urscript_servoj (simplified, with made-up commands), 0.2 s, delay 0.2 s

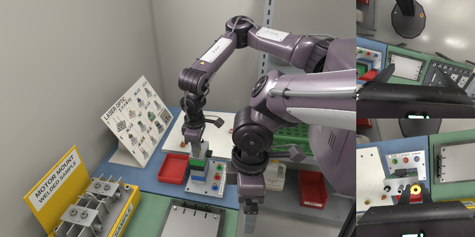R joints 102 42 -112 106 -75 5 164, 459 -187 173, -1 0 -100, 20 98 0, 26. L joints 151 34 -129 139 -54 32 -172, 323 131 303, 0 0 -100, 0 100 0, 110. Torso joints 829. Base. Camera 387 491 782, 15 -82 -56, -99 -12 -9
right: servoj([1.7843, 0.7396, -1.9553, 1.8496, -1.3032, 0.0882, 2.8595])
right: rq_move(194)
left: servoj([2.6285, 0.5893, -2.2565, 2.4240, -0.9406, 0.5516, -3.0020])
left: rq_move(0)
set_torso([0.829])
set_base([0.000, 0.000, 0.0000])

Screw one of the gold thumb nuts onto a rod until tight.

right: servoj([1.7828, 0.7388, -1.9529, 1.8460, -1.3013, 0.0884, 2.8695])
right: rq_move(160)
left: servoj([2.6288, 0.5889, -2.2554, 2.4247, -0.9405, 0.5517, -3.0004])
